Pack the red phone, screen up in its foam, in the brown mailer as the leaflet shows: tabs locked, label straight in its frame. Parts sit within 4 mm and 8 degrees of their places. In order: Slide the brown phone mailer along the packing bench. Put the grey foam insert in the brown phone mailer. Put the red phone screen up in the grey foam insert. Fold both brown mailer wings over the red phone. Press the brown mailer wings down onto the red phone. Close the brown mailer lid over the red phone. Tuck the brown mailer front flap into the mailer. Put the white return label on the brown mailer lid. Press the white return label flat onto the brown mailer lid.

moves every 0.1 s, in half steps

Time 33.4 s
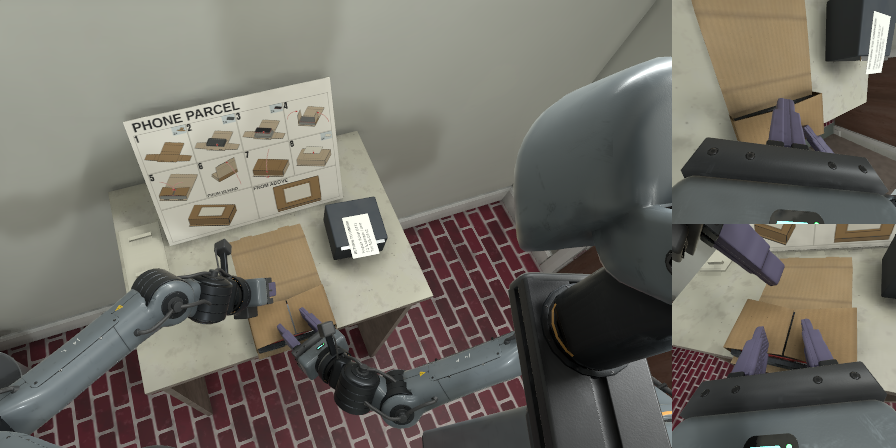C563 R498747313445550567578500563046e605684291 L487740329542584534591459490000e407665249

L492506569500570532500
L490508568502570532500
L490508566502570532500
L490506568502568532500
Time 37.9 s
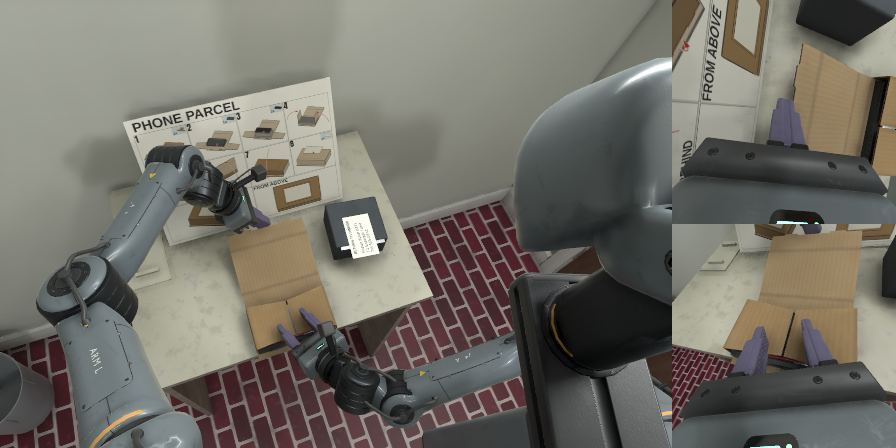C563 R498747313445550567578500563046e605684291 L481745367550586506533487406000e434659295

L510450476465500486500e537456546
L512446470466500489500e528450541
L516440459473500491500e492460516
L520440448481500494500e456470487
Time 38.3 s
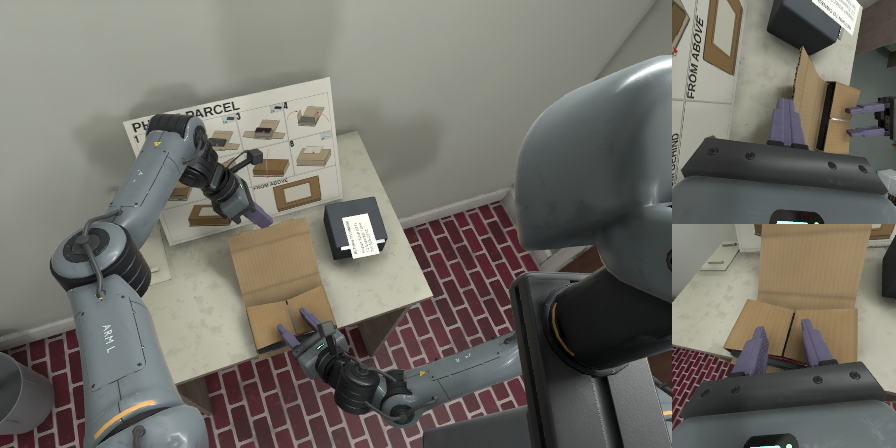C563 R498747313445550567578500563046e605684291 L484733361558581486531463412000e437650301

L520448435e432480464
L522456429e426488450
L526466422502500501500e428486444
L530476417506500502500
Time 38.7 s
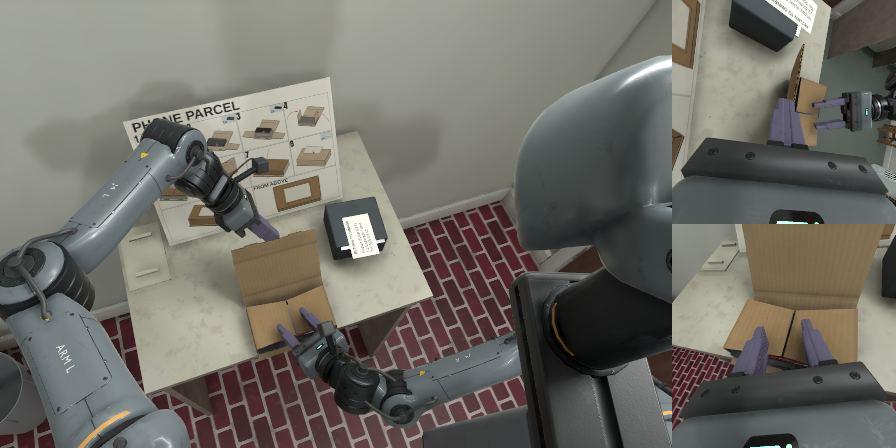C563 R498747313445550567578500563046e605684291 L488723348558580483531460414000e422646291

L530494415506502502500
L529516419
L525536432503500499500
L517548449506500500500
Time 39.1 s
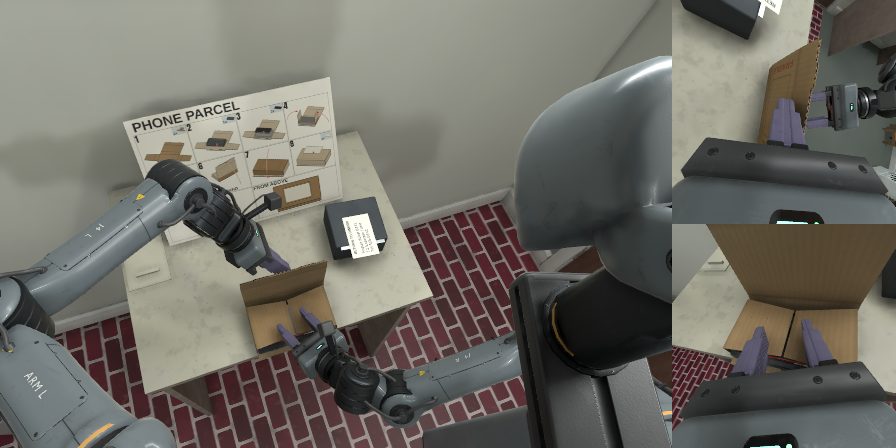C563 R498747313445550567578500563046e605684291 L494724330557581486531464412000e413648281

L511554466512500502500
L508546482520500503500
L503544491528500505500
L500544494530498506500
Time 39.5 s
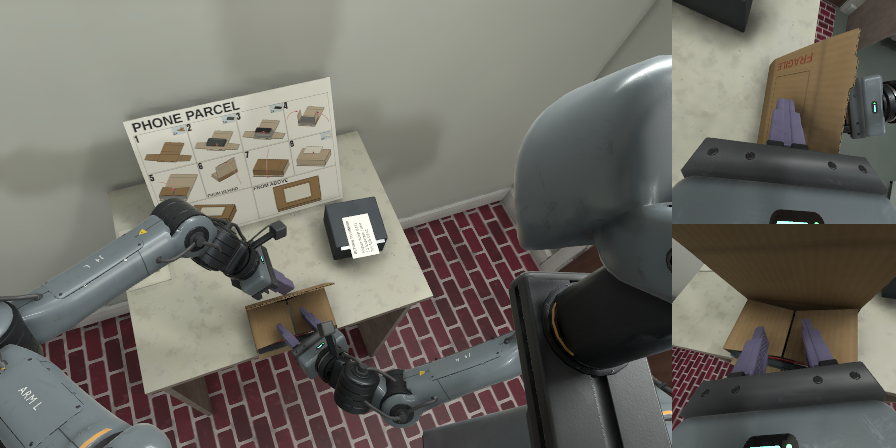C563 R498747313445550567578500563046e605684291 L496734325555583499532478408000e410651274

L499540496532498506500
L499536496531500508500
L501530492530500506500
L501526490527500503500
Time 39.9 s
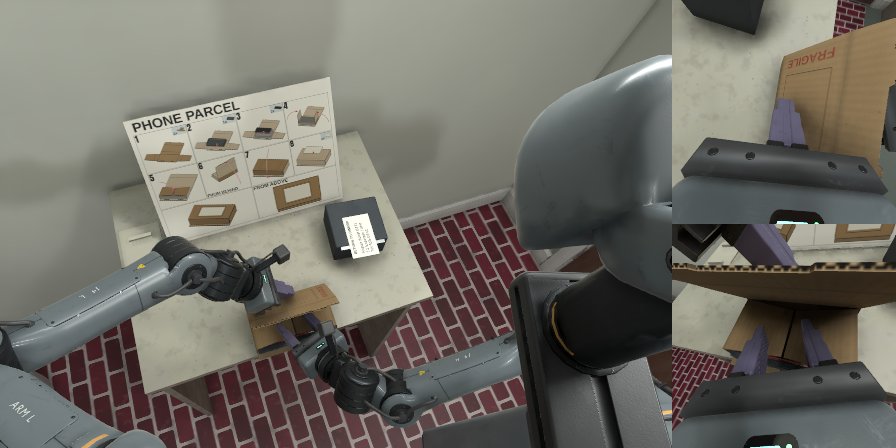C563 R498747313445550567578500563046e605684291 L496740325552583519533501406000e407653267

L499520489518500502500
L498514493
L497510497502500501500
hold
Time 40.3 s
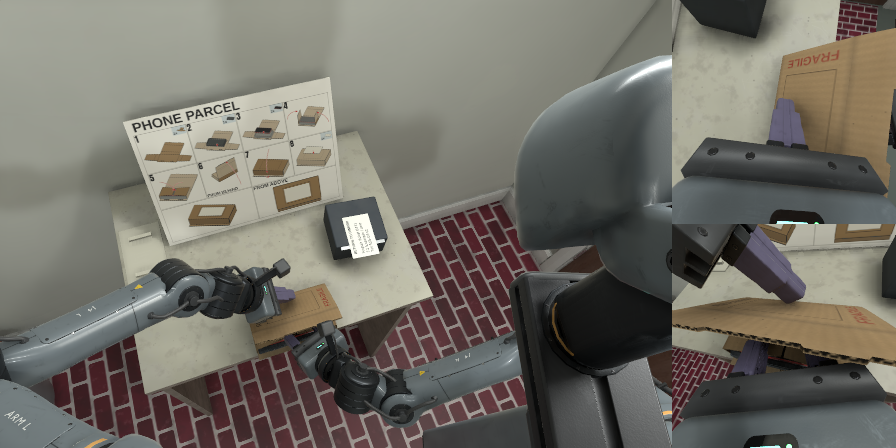C563 R498747313445550567578500563046e605684291 L496742324552581526533509406000e406654264

hold
R508500490 L497514497
R510484482 L497522495
R517476457495500496500e505490510 L498526493
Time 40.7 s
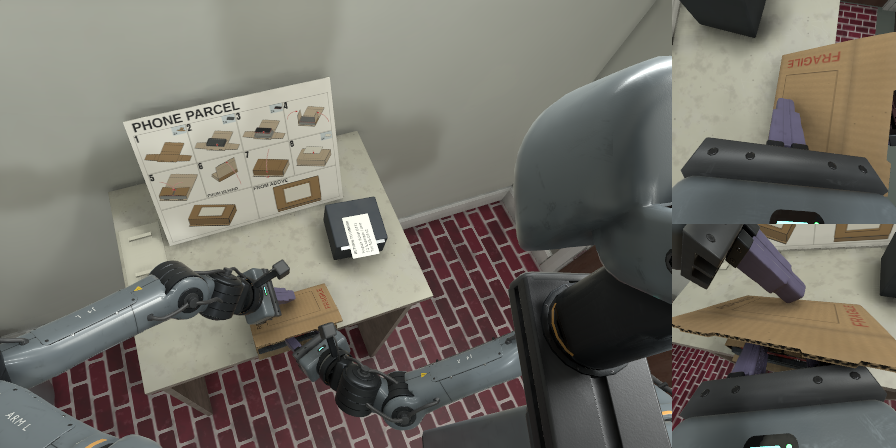C563 R499747312445550567578500563046e605683291 L496742324552581526533509406000e406654264

R525482424491500490460e504500501 L498528493
R528492417484500492460e515512486 L497528495
R522498436476502496460e530516480 L497528495
R514500458471504499500e544518475
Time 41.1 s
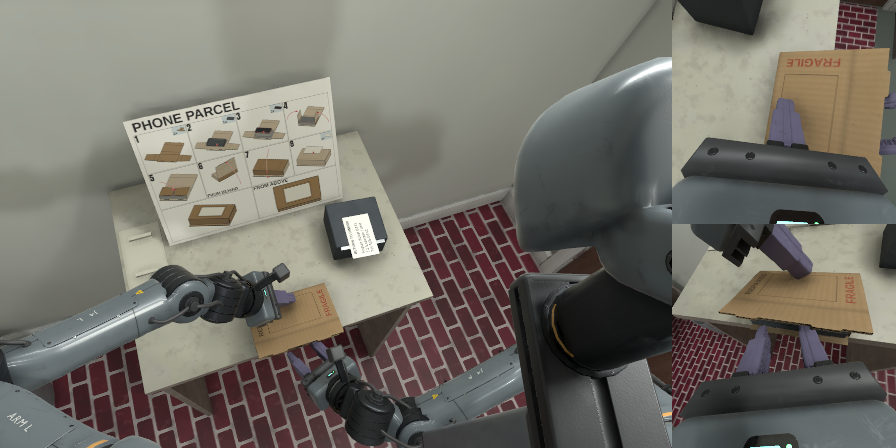C563 R504744296448561560578504562032e609685289 L497745323553581526533509406000e406655263

R507500466466506501468e555524462 L497522497
R503502472463506502500e559530444
R503502480465504503500e554538427
R501502490465504503500e539544414
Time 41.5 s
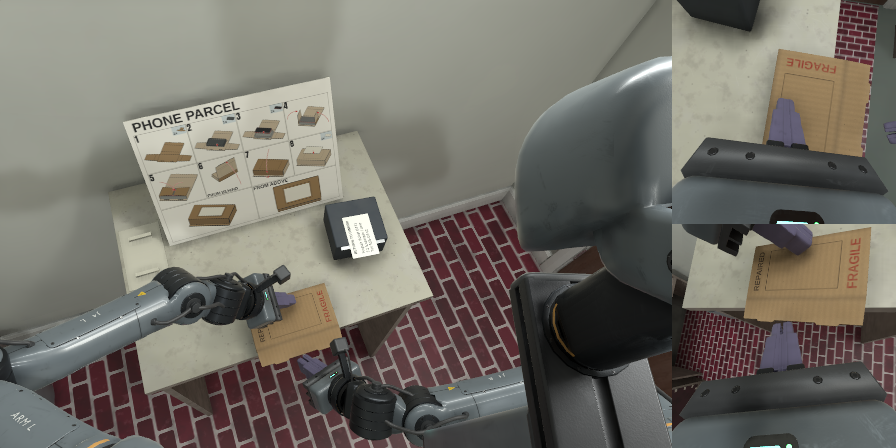C563 R505744291450574545581521555002e621691278 L497746323552581526533509406000e407655264

R499504497464506501500e513548405
R496504507462504500500
R493504515463504498500
R496506520463506498500
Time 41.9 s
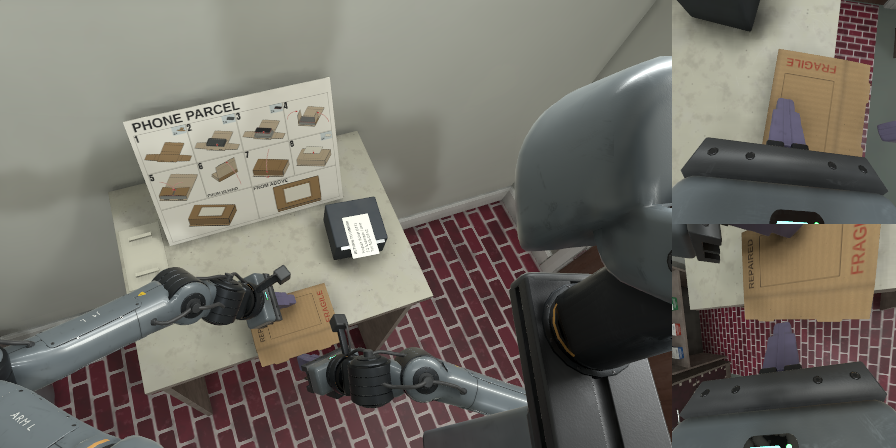C563 R504745292451583525583535544000e617702257 L497746323552581526533509406000e407655264

R496504520463504498500
R498504512473502497500
R499502504488500498500
hold
